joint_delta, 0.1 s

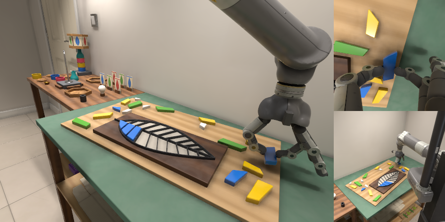R joints -21 84 -43 53 34 66 4, 783 18 49, 4 -3 -100, 75 -66 5, 23, tips 0 -25 159, 30 109 169, 0 22 160, -30 110 169. Torso joints 890. Base. Camera 356 -275 339, 31 87 -39, 95 -31 6

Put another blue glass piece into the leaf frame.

R475465500553501493502485t500513493i500492505m500480489r500492505 B500500500
